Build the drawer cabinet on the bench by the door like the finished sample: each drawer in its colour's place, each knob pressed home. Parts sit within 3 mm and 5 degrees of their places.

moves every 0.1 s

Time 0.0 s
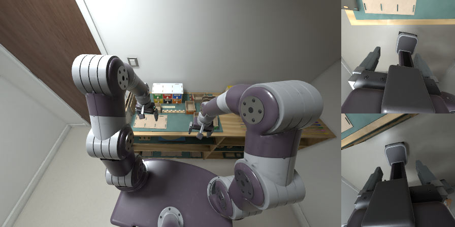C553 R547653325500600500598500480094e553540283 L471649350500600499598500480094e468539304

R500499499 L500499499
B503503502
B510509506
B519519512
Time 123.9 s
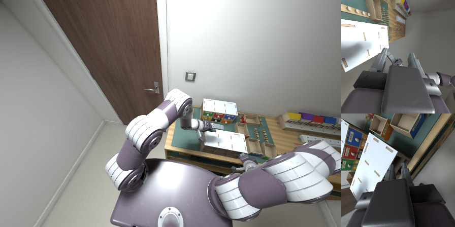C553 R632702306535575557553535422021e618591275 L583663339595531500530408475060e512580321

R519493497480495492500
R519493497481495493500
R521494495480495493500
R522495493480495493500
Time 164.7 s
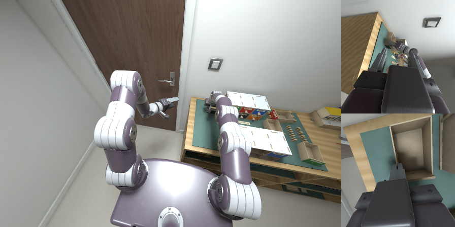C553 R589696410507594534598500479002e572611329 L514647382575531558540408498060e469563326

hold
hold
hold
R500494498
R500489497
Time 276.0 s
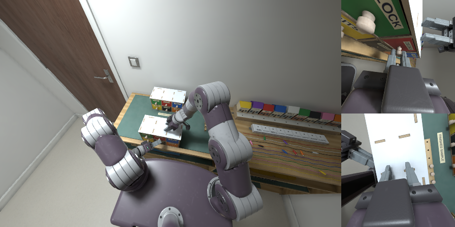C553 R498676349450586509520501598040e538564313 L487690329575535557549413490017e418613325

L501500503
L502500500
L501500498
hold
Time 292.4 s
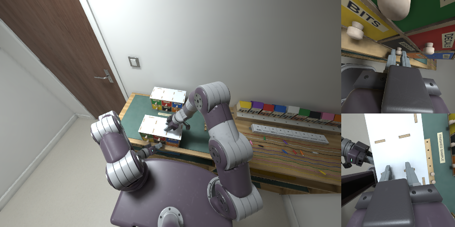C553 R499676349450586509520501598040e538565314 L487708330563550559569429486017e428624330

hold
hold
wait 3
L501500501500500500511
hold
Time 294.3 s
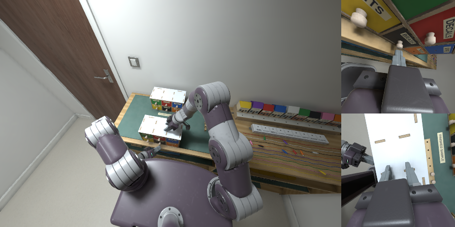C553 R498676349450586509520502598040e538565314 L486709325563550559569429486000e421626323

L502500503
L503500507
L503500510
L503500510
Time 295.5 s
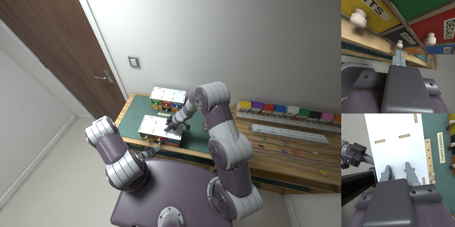C553 R498676349450586509520502598040e538565314 L486709325563550559569429486000e422626324

hold
hold
L500500498
L501499496500501500500
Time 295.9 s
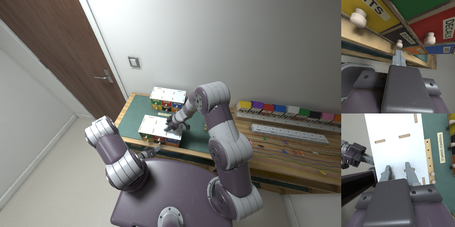C553 R498676349450586509520502598040e538565314 L486708325563550559569429486000e421626323

L504494494503506502500
L508486492508512504527
L512476492514520506500
L515468493520527507500
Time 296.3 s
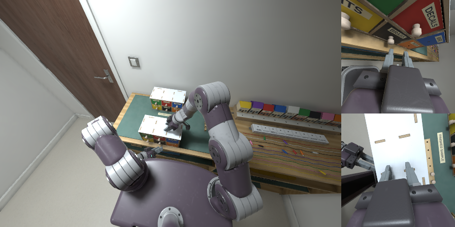C553 R498676349450586509520502598040e538565314 L489703322570547554569436466027e419622322

L514465496524529508500
L511465499525529508500
L508465502527528508500
L505466505529526508500
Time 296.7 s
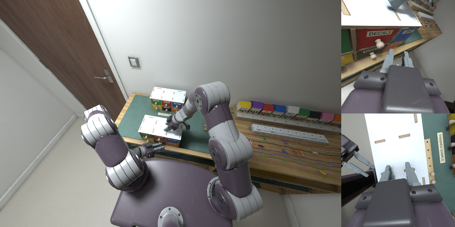C553 R498676349450586509520502598040e538565314 L493688320584540537552464422027e423606327

L502467508530523508500
L500467510531522509500
L499469513533520509500
L498472515534519509500
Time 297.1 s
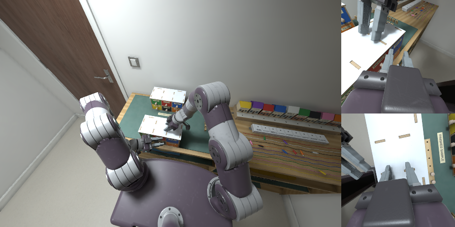C553 R498676349450586509520502598040e537565314 L493675324589538527525510404027e429588327

L497476518534518509500
L497480521534517509500
L498484525534516509500
L498487526534516509500
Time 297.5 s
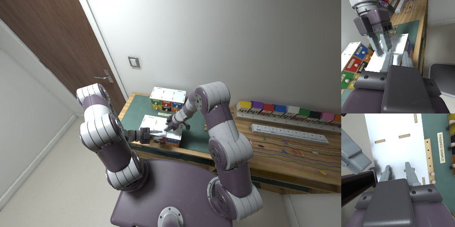C553 R498676349450586509520502598040e538565314 L491666332590538523496558418027e436576326

L499491529533517509500
L501493531533518509500
L503495533532519509500
L503496534532520508500
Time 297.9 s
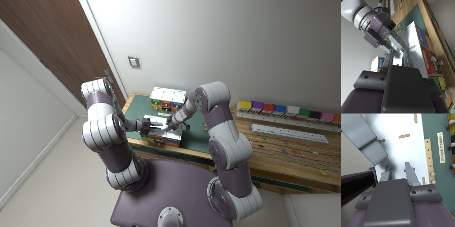C553 R498676349450586509520502598040e538565314 L491663345590540518470586459027e442572327

L505499535532520508500
L507501535532520508500
L510503535531521508500
L513505534530522508500
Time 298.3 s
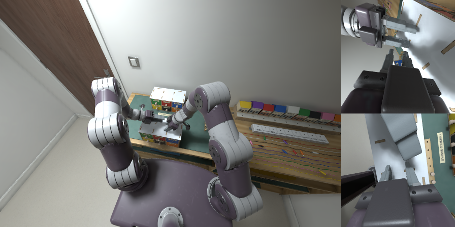C553 R498676349450586509520502598040e538565313 L494663359589544509455588513027e449573331

L517510532530523508500
L520515530529524508500
L524520528528524508500
L527525526528525507500
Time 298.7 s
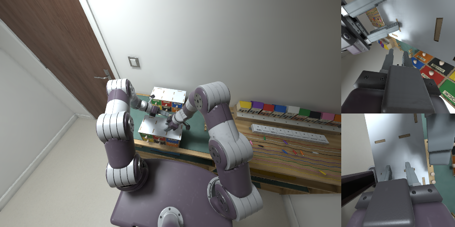C553 R498676349450586509520502598040e538565313 L501669372585553498460567563027e457580338

L529529524528525507500
L530534521528526506500
L530538516527526506500
L530543510526526505500
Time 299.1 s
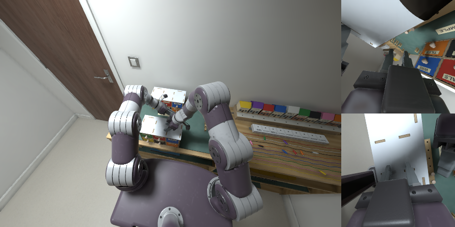C553 R498676348450586509520502598040e537565313 L513683380577562489488532594027e468593344

L529548505527526505500
R501511499 L526547501524524504500
L516531499515515502500
hold
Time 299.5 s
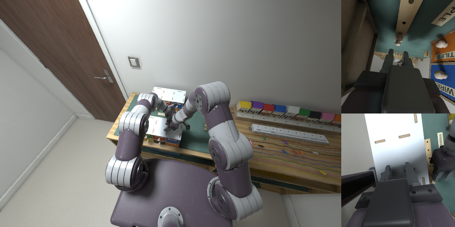C553 R498676348450586509520502598040e537564313 L523700382570570485520501598027e477607345

hold
hold
L500501500
hold
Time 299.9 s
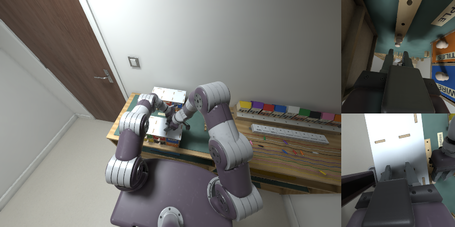C553 R498676349450586509520502598040e537565313 L523700382570570486520500598027e477608345

L500506500
L498516499
L497522499
L497519500
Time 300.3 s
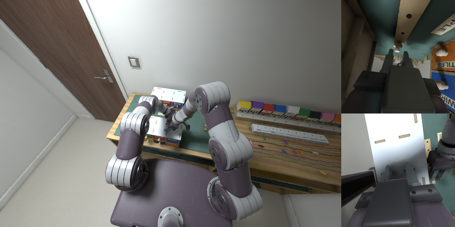C553 R498676348450586509520502598040e537564313 L523706381570570486520500598027e476613346

L499512500
L500506499
hold
hold
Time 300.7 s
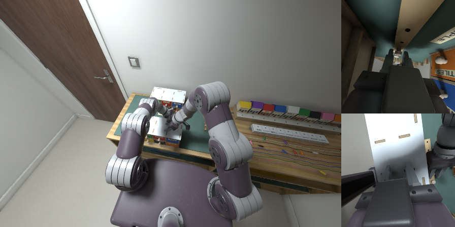C553 R498676349450586509520502598040e537565313 L522709381570570486519500598027e476616346

hold
L501500500500500501473
hold
hold
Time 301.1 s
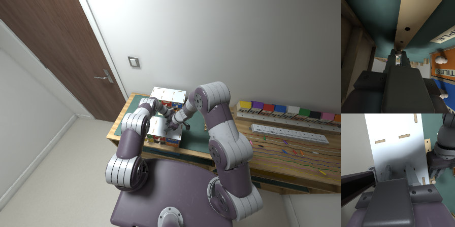C553 R498676349450586509520502598040e537565313 L522709381569571486519500598017e476615346

L500500500
hold
hold
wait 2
L500492500
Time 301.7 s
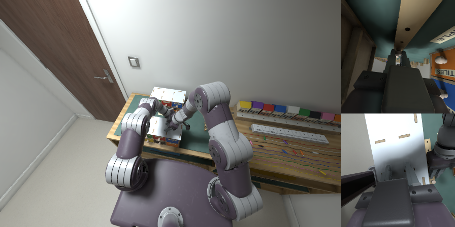C553 R498676349450586509520502598040e537565313 L522709381569571486519500598017e476615346

L500484500
L498479501495495500500
L494477502489489500500
L489475504481481499500
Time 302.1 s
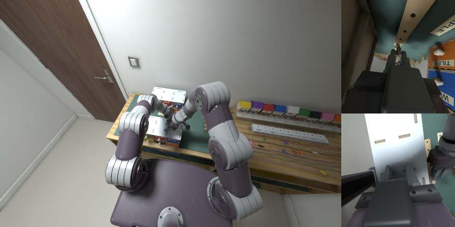C553 R498676349450586509520502598040e537565313 L521701382570570487512507599017e475608346

L486473505475475499500
L484472503473473499500
L482472500472473499500
L482473497471474499500
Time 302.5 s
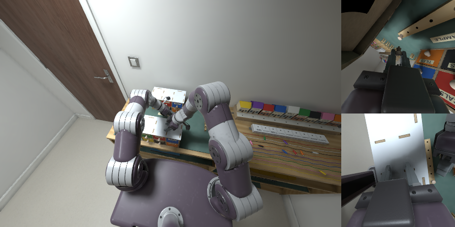C553 R498676349450586509520502598040e537565313 L514689383576564490475543587017e469599346

L482474495471474499500
L482475493471475498500
L482476491470475497500
L481477488469476497500
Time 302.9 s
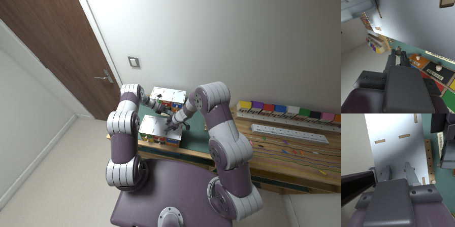C553 R498676349450586509520502598040e537565313 L506679380581558493451574546017e462589343

L481478485469476497500
L482478482468477497500
L482479480468478496500
L483481477467479496500
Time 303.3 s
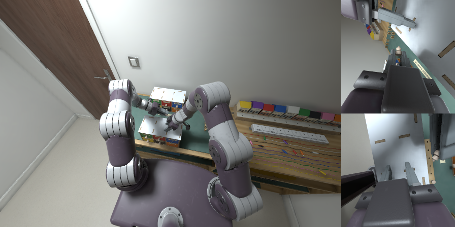C553 R498676349450586509520502598040e538565313 L498669373585552497448585490017e455580339

L484482475467480496500
L486484473466480495500
L488486471466481495500
L490489469466483494500
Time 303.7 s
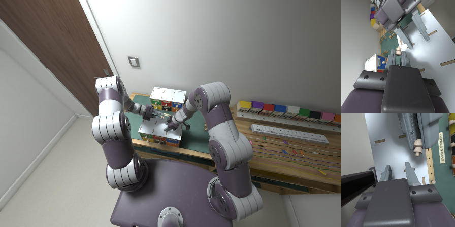C553 R498676349450586509520502598040e538565313 L492662361589545500465570438017e448574334

L493491468465484493500
L495494467465484492500
L496497468465485492500
L499501468465486490500
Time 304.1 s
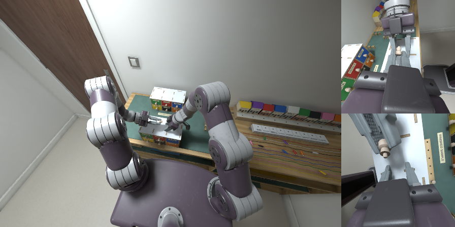C553 R498676349450586509520502598040e538565313 L489659348594535502490531406017e441572331

L501505468465486489500
L504509470465487488500
L506512471465487486500
L509515473466487485500
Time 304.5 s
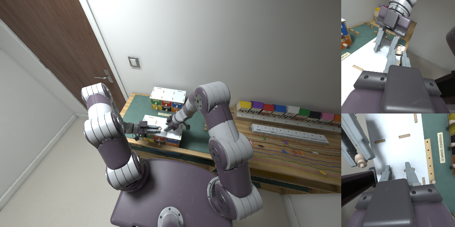C553 R498676349450586509520502598040e538565313 L490662335598519507511480403017e433582331

L511518475467487485500
L513520477467488485500
L514522480467488485500
L515524482467487485500
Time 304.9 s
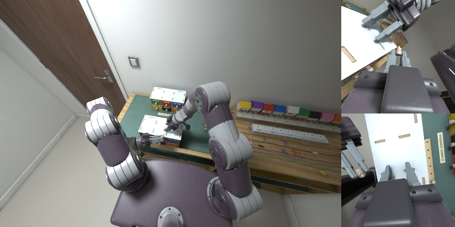C553 R498676349450586509520502598040e538565313 L495670325598503520517434427017e426604331

L515525485467486486500
L514526489467485486500
L513528493467484486500
L511529496467484487500
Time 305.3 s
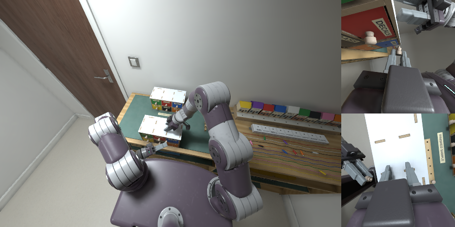C553 R499676349450586509520502598040e538565313 L500681320591496542509405471017e425627327

L508528497470484488500
L505519498481489493500
L502507500493496498500
hold
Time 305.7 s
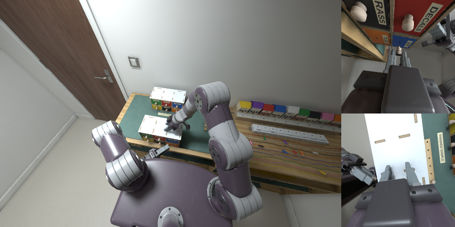C553 R498676349450586509520502598040e538565314 L502689320583500556500400500017e426638323

hold
L509499503500500500500
L517498506
L521497507
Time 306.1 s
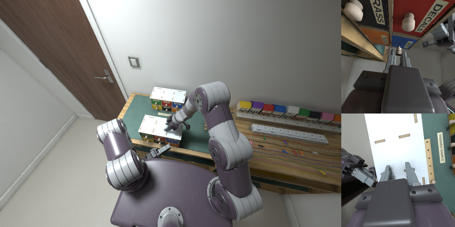C553 R499676349450586509520502598040e538565314 L506689321584500555500400500017e436638329

L519497506
L512498504
hold
L501500500
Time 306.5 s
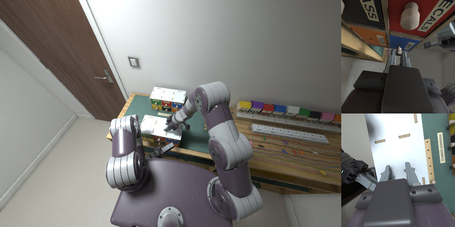C553 R498676349450586509520502598040e537565313 L510688322583500555500400500017e451638335

hold
hold
L501500502
L501500504
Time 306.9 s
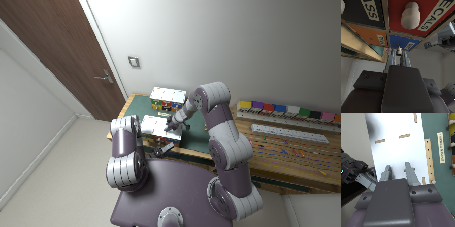C553 R498676349450586509520502598040e537565314 L510688322583500555500400500017e451638335

L501500504
L501500503
L501500503
L501500504
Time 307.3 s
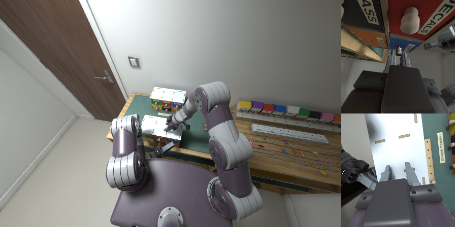C553 R498676349450586509520502598040e538565314 L510688324583500555500400500017e452637336

L502500504
L502500504
L501500500
hold
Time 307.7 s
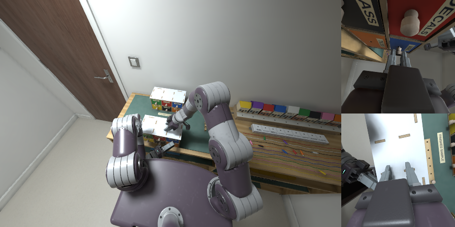C553 R498676349450586509520502598040e538565314 L510689324583500555500400500017e453637336

hold
hold
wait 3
L500500500
hold
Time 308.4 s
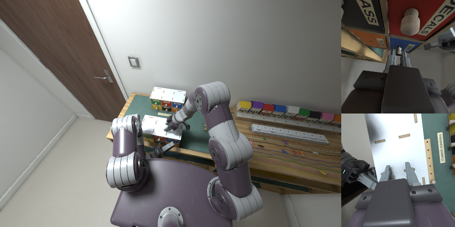C553 R498676349450586509520502598040e537565314 L510689324583500555500400500017e453637336

L500500500
L500500501
L500500502
L501500503
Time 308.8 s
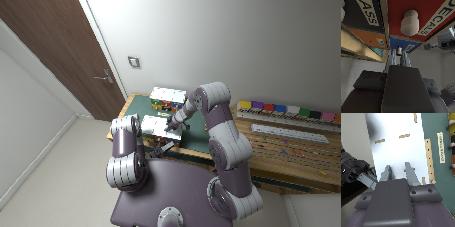C553 R498676349450586509520502598040e538565314 L510689324583500555500400500017e452637336

L501500503
L501499504
L502499504
L502500503
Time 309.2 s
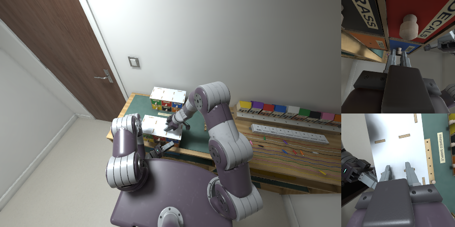C553 R498676349450586509520502598040e538565314 L510688325583500555500400500017e453636336

L501500500
hold
L501500501
hold
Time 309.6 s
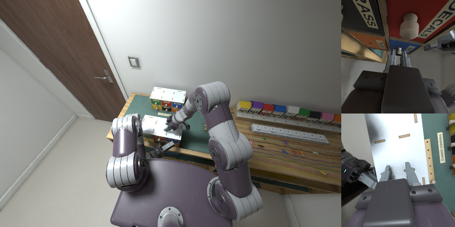C553 R498676349450586509520502598040e537565313 L510689325583500555500400500017e453637336

hold
hold
L501500500500500500511
hold
hold
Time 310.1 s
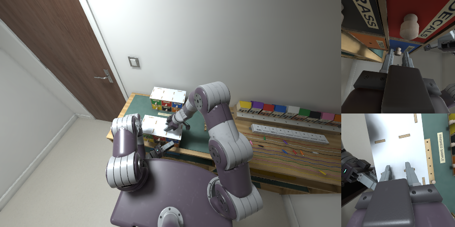C553 R498676349450586509520502598040e538565314 L510689325583500555500400500028e453637336

hold
hold
L499500495
L498500486
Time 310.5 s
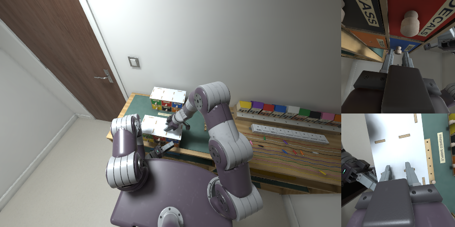C553 R498676349450586509520502598040e537565313 L510689323583500555500400500028e452637336

L498500486
hold
L501500499
L501500501500500500473
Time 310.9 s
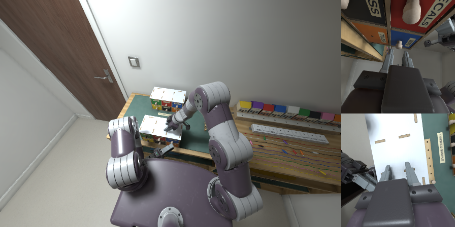C553 R498676349450586509520502598040e538565314 L510689320583500555500400500028e448639333

hold
hold
hold
hold
L501500503
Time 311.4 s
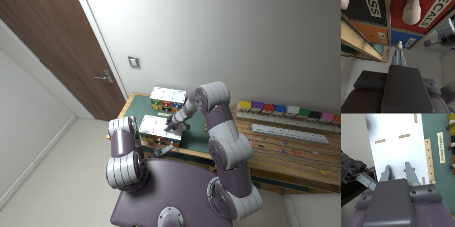C553 R498676349450586509520502598040e538565314 L509689321583500556500400500000e448639333

L502500506
L503499509
L503499510
L502500511
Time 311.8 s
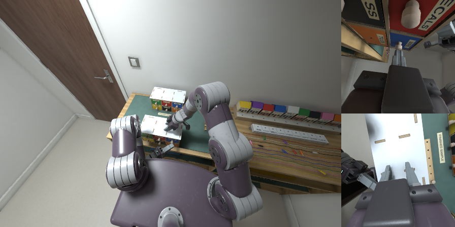C553 R498676350450586509520501598039e538565315 L510688323584500555500400501000e451638336

R501512499
L500501506
R501513499 L498501498
L499501495
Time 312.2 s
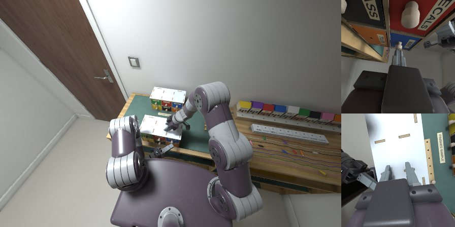C553 R498676349450586509520502598040e537565314 L510689321583500555500400500000e449638334

L500500495
hold
R501512499
hold
L500500500
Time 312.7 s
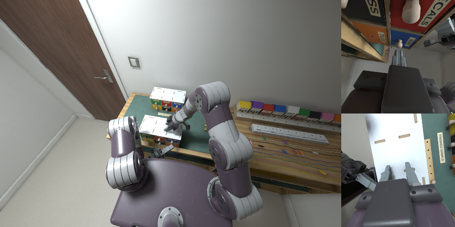C553 R498676349450586509520502598040e538565314 L510688320583500555500400500000e448639333

L500500497
L499495495504502502500
L499487495510504505527
L497477498519506508500
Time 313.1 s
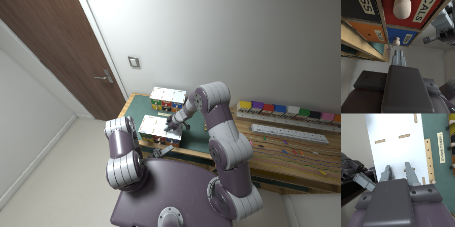C553 R498676349450586509520502598040e538565314 L509686319585499553503400493009e443637332

L495469503528509511500
L491466508533511514500
L488467511535511515500
L485470514535512515500
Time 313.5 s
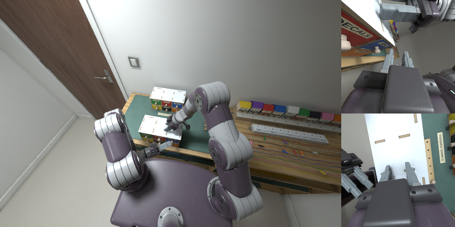C553 R498676349450586509520502598040e538565314 L505673321592495540517415450027e434619333

L483473516535512515500
L482475518534512516500
L482477520534512516500
L484480523533512517500
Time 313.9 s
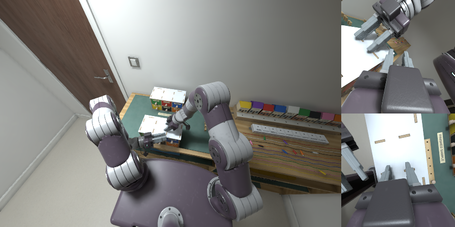C553 R498676349450586509520502598040e538565314 L498662328597502522521455413027e431595332

L486483525533512517500
L488486528533513517500
L491490530533513516500
L496494532534513514500
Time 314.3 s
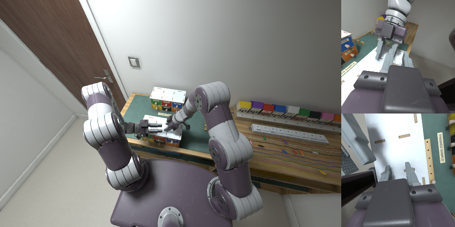C553 R498676349450586509520502598040e538565314 L492656339598520509508506400027e437576329

L500498533534513512500
L503501534535514510500
L506505534534514509500
L508509533535514508500
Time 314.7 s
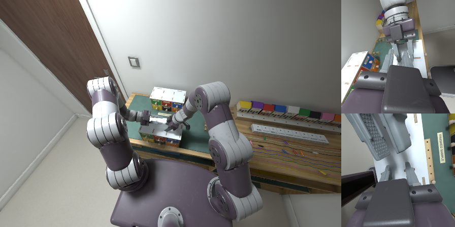C553 R498676349450586509520502598040e538565313 L492657352595533502484553417027e445573331

L511512532535515506500
L514514530534516505500
L517516529534516505500
L519518527534516505500
